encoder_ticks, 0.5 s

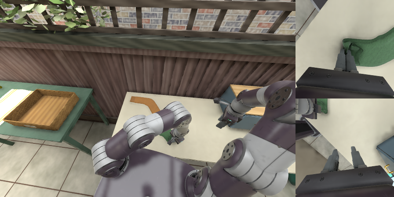R joints 20 25 -6 118 0 42 90, 399 -315 1102, 0 0 -100, 94 -35 0, 38. L joints -48 57 24 83 -9 18 12, 334 -103 824, 2 5 -100, 70 71 5, 6. Torso joints 797. Base. Camera 15 18 1668, 61 17 -77, 27 -96 0
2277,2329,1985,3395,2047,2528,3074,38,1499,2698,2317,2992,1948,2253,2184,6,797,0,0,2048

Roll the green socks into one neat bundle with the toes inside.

2277,2328,1985,3396,2047,2527,3074,38,1647,2677,2303,2972,2423,2425,1614,4,797,0,0,2048
